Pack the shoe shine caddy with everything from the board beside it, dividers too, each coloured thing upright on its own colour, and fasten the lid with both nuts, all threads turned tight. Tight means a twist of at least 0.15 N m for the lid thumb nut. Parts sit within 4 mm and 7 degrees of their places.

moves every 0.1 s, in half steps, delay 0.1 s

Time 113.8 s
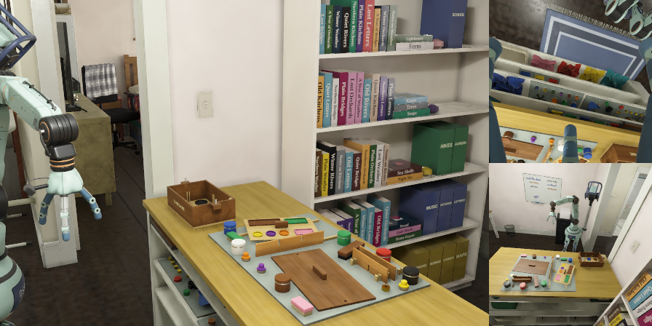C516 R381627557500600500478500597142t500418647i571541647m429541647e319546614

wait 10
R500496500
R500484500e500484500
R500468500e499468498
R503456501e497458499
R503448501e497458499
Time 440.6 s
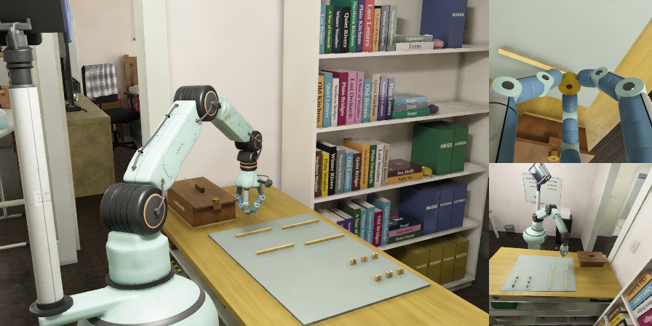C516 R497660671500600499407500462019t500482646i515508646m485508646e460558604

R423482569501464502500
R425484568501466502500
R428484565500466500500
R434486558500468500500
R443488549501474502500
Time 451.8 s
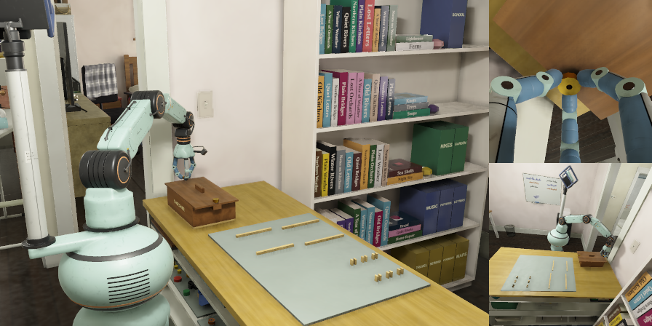C516 R434664775500600501433500426019t500482646i514508646m485508646e412573696

R500498500
hold
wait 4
R502500499500544500500
R500500500500588500500
R500500500500604500500
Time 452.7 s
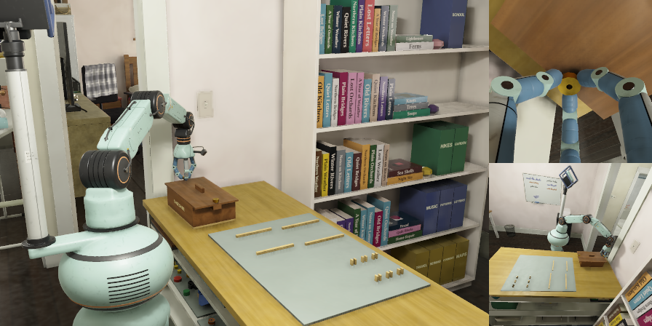C516 R434664776500600501418500443019t500482646i515508646m485508646e412573696

R500500500500604500500
R500498500500606500500
R501498502500606500500
R503500501500606500500
R502500499500604500500
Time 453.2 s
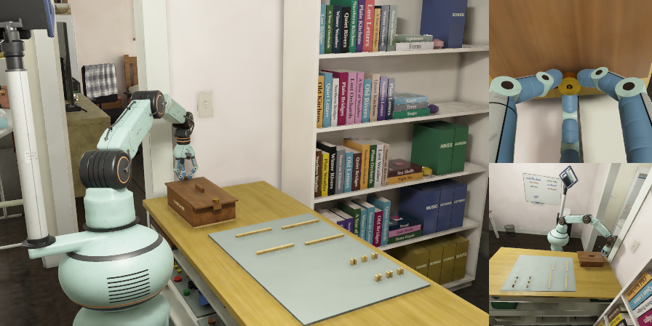C516 R433664776500600501407500538019t500482646i515508646m485508646e412573696

R502498499498606501500
R502498499498604501500
R502500499500606500500
R502498499500606500500
R502498499500604500500
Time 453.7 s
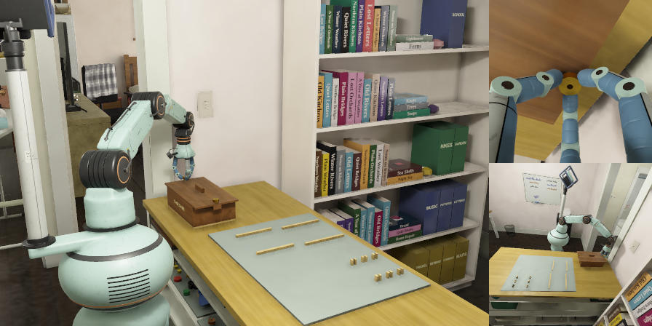C516 R434664776500600500480500598019t500482646i515509646m485508646e412574696

R502500499500608500500
R502498499500606500500
R502498499500606500500
R502498499500606500500
R502498499500604500500
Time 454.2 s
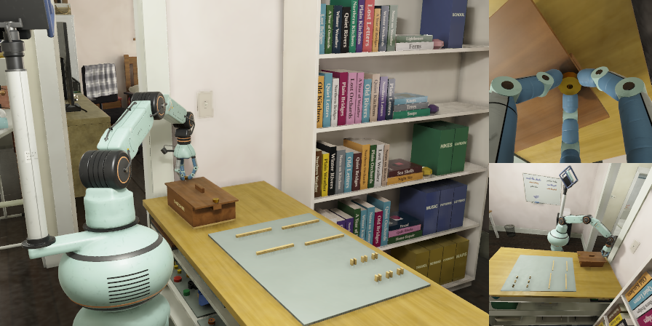C516 R434664776500600500571500570019t500482646i515508646m485508646e412574696

R502498499500606500500
R501498497500606500500
R501498497500606500500
R501498497500606500500
R501498497500606500500
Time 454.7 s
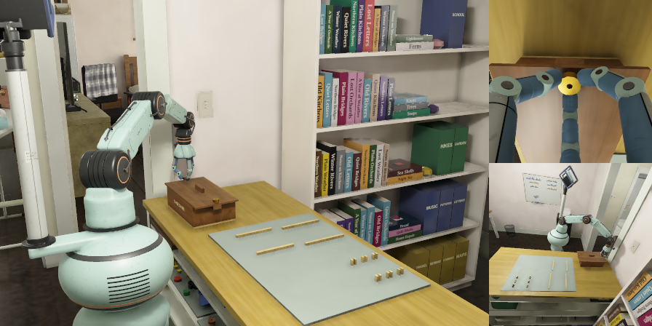C516 R434664776500600500598500479019t500482646i515508646m485508646e412573696

R499498498500606500500
R499498498500606500500
R499498498499606498500t500507497i493495497m506496497
R500498500499606498500t500502499i498498499m502498499
R500498500500596500500t500499500i501501500m499501500
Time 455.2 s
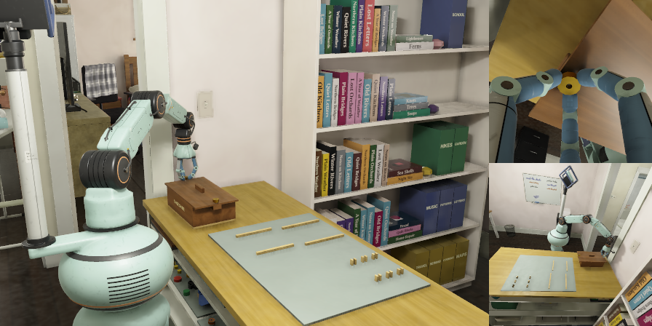C516 R434664775500600500536500407019t500481646i515508646m485508646e412573696

R500498500500558500500t500497500i503502500m497502500
R500500500500508500500t500497500i503502500
R500500500500454500500
R500500500500412500500t500499500i503501500m498501500
R500500500500396500500i502502500m498501500
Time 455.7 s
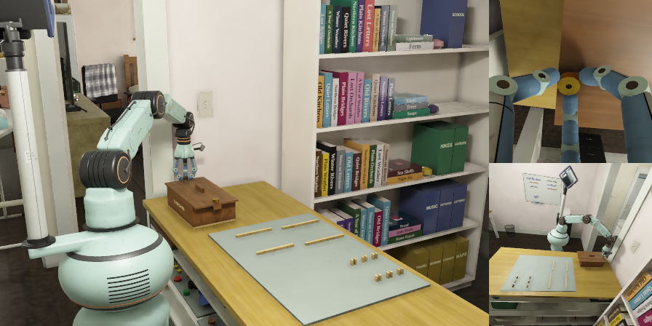C516 R434664775500600500525500403026t500478646i518510646m482510646e412573696

R500500500500392500500t500499500m498501500
R500500500500390500500m499501500
R500500500500390500500
R500500500500390500500
R500500500500392500500
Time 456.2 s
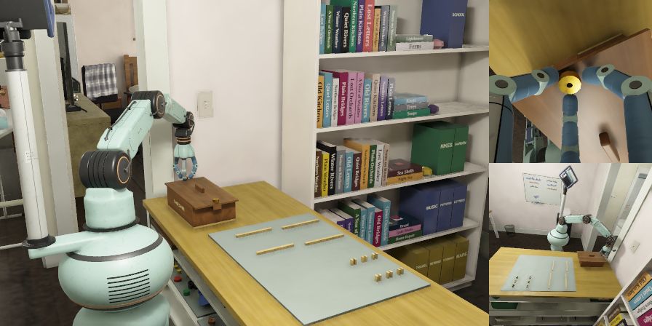C516 R434664775500600500596500470030t500477646i520511646m480511646e412573696

R500500500500390500500
R500500500500392500500
R500500500500390500500
R500500500500392500500
R500500500500392500500
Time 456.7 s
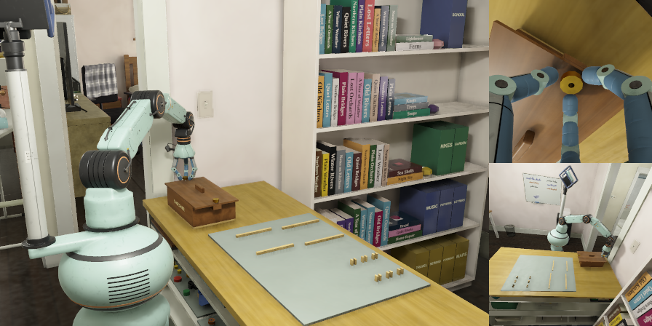C516 R434664775500600501568499573030t500477646i520512646m480511646e412573696

R500500500498390501500
R500500500498392501500
R501500502500390500500
R500500500500392500500
R500500500500390500500
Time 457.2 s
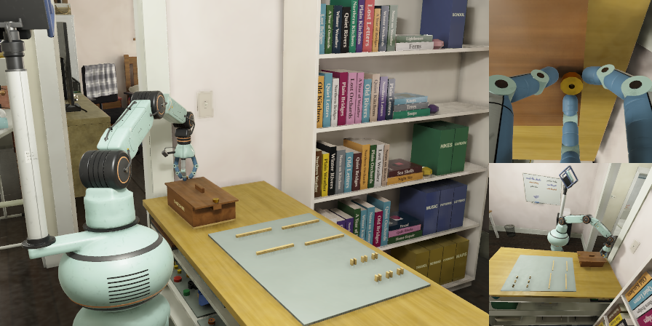C516 R434664776500600501483499599030t500477646i520512646m480511646e412573696

R500502500500390500500
R500502500500392500500
R500500500500392500500
R500500500500390500500
R500500500500392500500
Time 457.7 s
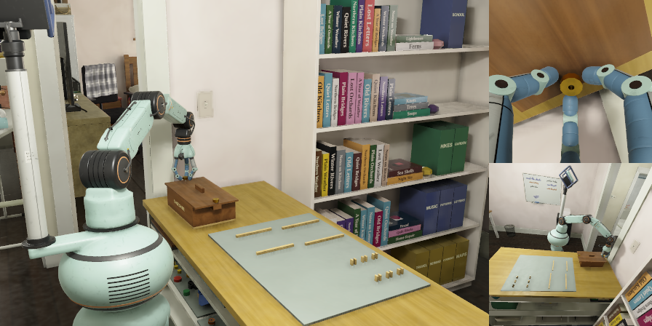C516 R434664776500600500407500536030t500477646i520512646m480511646e412573696

R500500500500392500500
R500500500502390499500
R500500500502390499500
R498500501500390500500t500503499i496498498m505498498
R498500501500398500500t500502500i499499500m501499500
